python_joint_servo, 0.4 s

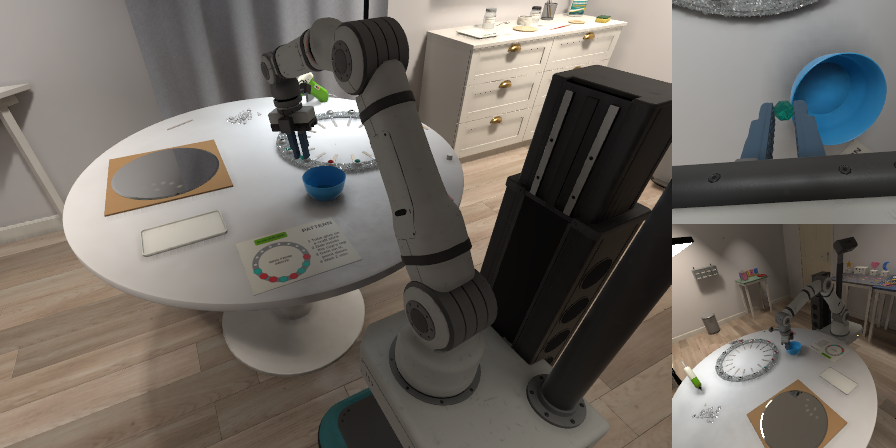R joints 85 31 79 -7 76 53, 84 -576 98, -12 10 -99, -68 72 16, 17. Torso joints 270. Base. Camera 376 273 557, -33 -72 -62, -90 43 -2
arm.servo_j([1.484, 0.549, 1.378, -0.118, 1.331, 0.933])
arm.gripper.move(0.017)
torso.move(0.270)
base.move(0.000, 0.000, 0.000)

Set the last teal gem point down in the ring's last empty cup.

arm.servo_j([1.635, 0.557, 1.374, -0.250, 1.212, 0.986])
arm.gripper.move(0.013)
